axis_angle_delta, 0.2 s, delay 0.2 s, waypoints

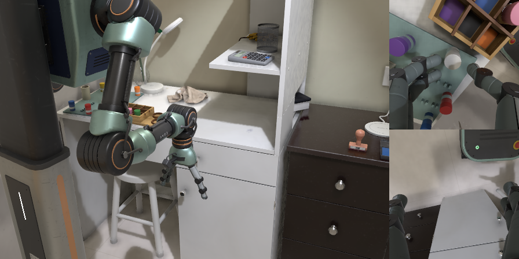R 204 -260 762, 0 0 -100, 0 100 0, 126, tips 0 -75 146, 12 74 147, -12 74 147. L 519 346 826, 0 0 -100, -77 -64 0, 34, tips 0 26 146, 12 -25 146, -12 -25 147. Base. Camera -643 -900 1462, 74 52 -43, 57 -82 -2

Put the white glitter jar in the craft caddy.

right position: 0.1 0.0 0.0
left position: 0.0 0.0 -1.2; rotation: 0.07 -0.06 -1.00 0.9; gripper: 2.9; thumb: 0.0 -0.4 0.0; index: 0.0 0.4 0.0; middle: 0.0 0.5 0.0
base: 0.0 0.0 0.0
